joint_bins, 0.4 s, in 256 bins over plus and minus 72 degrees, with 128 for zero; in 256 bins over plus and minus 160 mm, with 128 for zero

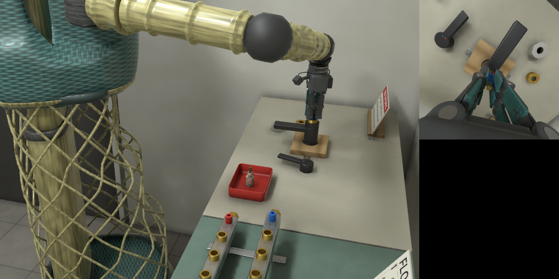R joints 87 39 74 96 86 72 -114, 767 -154 135, 0 0 -100, 14 99 0, 14. Torso joints 848. Base. Camera 203 -1614 842, 12 87 -47, 99 -14 0

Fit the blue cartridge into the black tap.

129 128 128 129 128 129 129 127 128 128 128 128
